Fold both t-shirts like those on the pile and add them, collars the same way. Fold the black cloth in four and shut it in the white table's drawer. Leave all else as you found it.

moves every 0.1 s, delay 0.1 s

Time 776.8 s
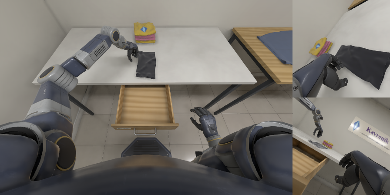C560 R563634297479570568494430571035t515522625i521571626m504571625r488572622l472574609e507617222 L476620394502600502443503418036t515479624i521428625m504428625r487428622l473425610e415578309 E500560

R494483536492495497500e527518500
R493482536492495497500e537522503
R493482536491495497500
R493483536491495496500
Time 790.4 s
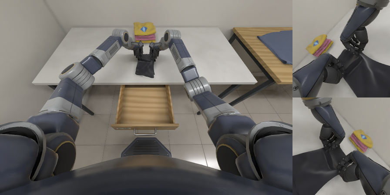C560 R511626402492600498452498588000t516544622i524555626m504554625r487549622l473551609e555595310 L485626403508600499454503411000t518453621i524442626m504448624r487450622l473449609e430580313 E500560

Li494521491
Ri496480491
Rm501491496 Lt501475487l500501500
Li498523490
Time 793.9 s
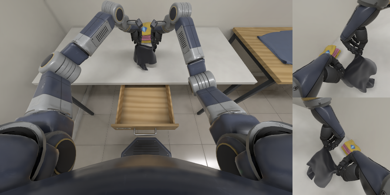C560 R511597397492599507452490587000t516544623i522556626m504553625r487547622l473549609e558589312 L485597399509599507454510412000t517452621i519441627m504448624r487451622l473450609e422569313 E500560

hold
hold
hold
hold
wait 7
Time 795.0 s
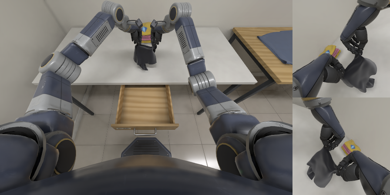C560 R511597397492599507452490587000t516544623i522556626m504553625r487547622l473549609e558589313 L485597399509599507454510412000t517452621i519441627m504448624r487451622l473450609e422569313 E500560

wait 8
R501498499 L500498499e501494501
R501494499e502492501 L500494499e501491501
R501488498e502487501 L500488499e502489501
R500482498e500482501 L500482498e503484501
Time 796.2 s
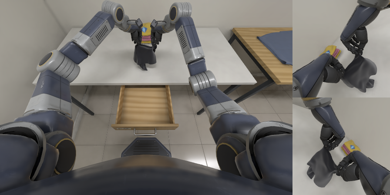C560 R511597397492599507452490587000t516544623i522556626m504553625r487547622l473549609e558589312 L485597399509599507454510412000t517452621i519441627m504448624r487451622l473450609e422568313 E500560

R500477499e499477501 L500477498e503479501
R500474499e499475502 L500474498e503477501
R500476498e499477501 L500476498e503479501
R501479498e499479500 L500479499e503480501
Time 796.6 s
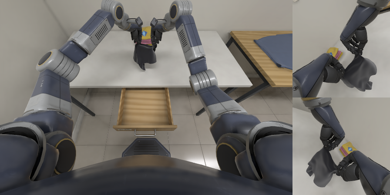C560 R511595397492599507452490587000t516544623i522556626m504553625r487547622l473549609e559588313 L485595399509599507454510412000t517452621i519441627m504448624r487451622l473450609e422568313 E500560

R501478499e499478500 L500479499e503479501
R500478499e499477501 L500479498e502479501
R500479499e499478501 L500479498e502480501
R500480498e499479501 L499479499e503481501
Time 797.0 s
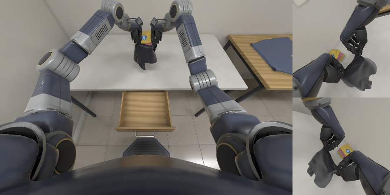C560 R511595397492599506452490587000t516544623i522556626m504553625r487547622l473549609e558589313 L485595399509599507454510412000t517452621i519441627m504448624r487451622l473450609e422568313 E500560

R501480498e499479500 L499479499e503481501
R501478499e499478500 L500478498e503479501
R501477499e499477501 L500478498e503478501
R500479498e499478501 L500479499e503479501
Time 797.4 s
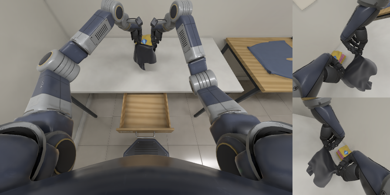C560 R511595397492599507452490587000t516544623i522556626m504553625r487547622l473549609e558589313 L485595399509599507454510412000t517452621i519441627m504448624r487451622l473450609e422568313 E500560

R500481498e500479500 L500481499e503480501
R500485499e500482499 L500485498e502483500
R501492499e499489499 L500492498e501490501
hold
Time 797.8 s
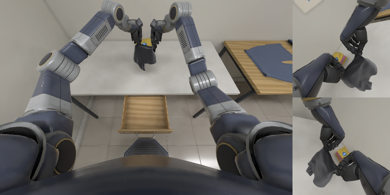C560 R511597397492599507452490587000t516544623i522556626m504553625r487547622l473549609e559589313 L485597399509599507454510412000t517452621i519441627m504448624r487451622l473450609e422568313 E500560

hold
R500498499
hold
hold
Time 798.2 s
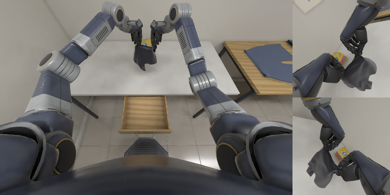C560 R511597397492599507452490587000t516544623i522556626m504553625r487547622l473549609e558589312 L485597399509599507454510412000t517452621i519441627m504448624r487451622l473450609e421568312 E500560

hold
hold
hold
hold
hold
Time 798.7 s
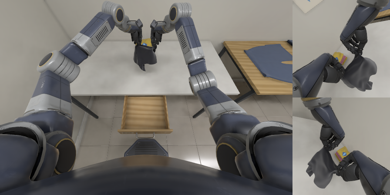C560 R511597397492599507452490587000t516544623i522556626m504553625r487547622l473549609e558589312 L485597399509599507454510412000t517452621i519441627m504448624r487451622l473450609e421568313 E500560

hold
hold
hold
R500499497 L500500498t503477487i501523490m500506497l499499500
R500499496 L500501497t501493495i502511495m500495500r499491501l498491502
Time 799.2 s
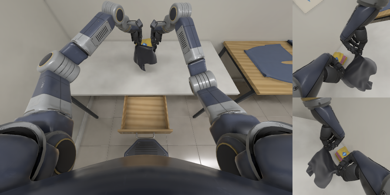C560 R511597397492599507452490587000t516544623i522556626m505553625r487547622l473549609e558589312 L485597399509599507454510412000t517452621i519441627m504448624r487451622l473450609e421568313 E500560

R500499496 L499502496t499521503i503488499m500480502r499472502l497478503
R500499496 L499502496t499535504i503480499m501469502r500466500l501469500
L500502496t497542503i500479500m501473501l502475498
R499499497 L501502496t499526500i500482499r501489498l502486498
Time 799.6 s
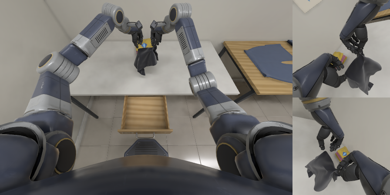C560 R511597396492599507452490587000t516544623i521555626m505553625r487547622l473549609e559589312 L485598398509599507454510412035t516475625i521427626m504425626r487422623l471423612e420569312 E500560

R499499496 L501502496t499510499i500491499r501495499l501492498
R499499496 L501501496i500496500m499498500
R500499496 L500501496
R499499496 L498502496
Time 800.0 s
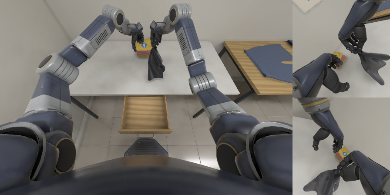C560 R510597395492599507452490587000t516544623i521555626m505553625r487547622l473549609e559590312 L485599397509599507454510412062t515492624i521414625m504415625r488414622l473412609e420569312 E500560

R499497494501502501500 L490499495500501498500
R499495491501503501500 L481496495499502497500
R499494490501504501500 L477494495499503496500
R499493491502504500500 L477494495500503495500
